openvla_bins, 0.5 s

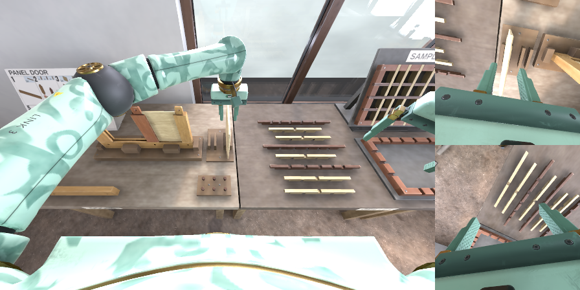R 420 11 338, 1 57 82, -71 -58 41, 110. L 41 -104 542, 4 58 81, -100 -3 7, 39. Base. Head 0 55. Camera 612, 0 -57 -82

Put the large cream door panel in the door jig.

128 128 128 128 128 128 255 131 131 133 126 121 121 89 128 128 128 128 128
